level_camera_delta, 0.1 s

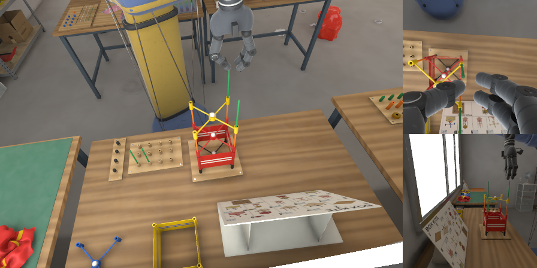R 72 413 577, 9 99 7, 99 -9 12, 13, tips 0 -18 176, 15 17 178, -15 17 178. Base. Camera 869, -5 80 60, 100 7 0

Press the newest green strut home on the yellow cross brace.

R511502498500500500501t500500500i500500500m500500500 B500500500
